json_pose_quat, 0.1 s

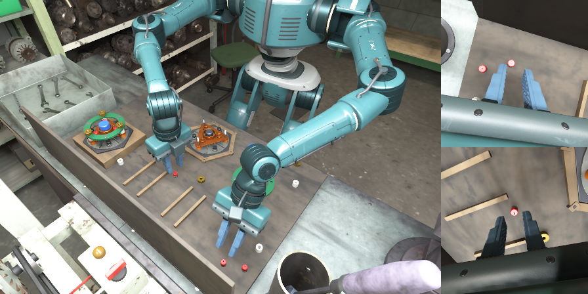R 564 -62 61, 0 0 -100, -96 27 0, 25. L 691 183 63, 49 -5 -87, -9 -100 0, 24. Base. Camera 932 313 650, -60 -36 -71, -52 86 0
{"right": {"position": [0.564, -0.062, 0.061], "rotation": [0.001, 0.606, -0.796, 0.001], "gripper": 0.025}, "left": {"position": [0.691, 0.183, 0.063], "rotation": [0.012, 0.965, -0.046, 0.256], "gripper": 0.024}, "base": [0.000, 0.000, 0.000]}

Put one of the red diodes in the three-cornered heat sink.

{"right": {"position": [0.563, -0.062, 0.061]}, "left": {"position": [0.698, 0.188, 0.060], "rotation": [0.011, 0.965, -0.036, 0.260]}}
